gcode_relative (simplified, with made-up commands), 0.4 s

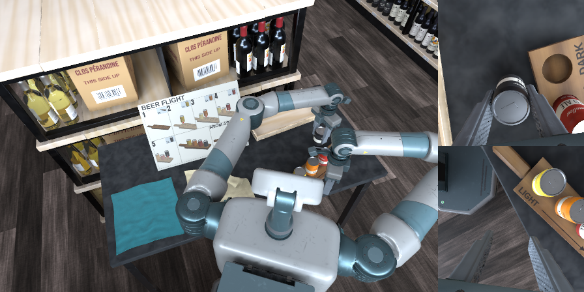R 400 -142 143, 0 0 -100, 100 -2 0, 58. L 692 -97 60, 0 0 -100, -70 -72 0, 50. Base. Camera -277 -1 1205, 56 23 -80, 29 -95 -7

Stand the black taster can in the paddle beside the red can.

T2 G91 G1 X-13.6 Y-26.4 Z67.4 A0.3 B0.4 C-4.8 S45.1
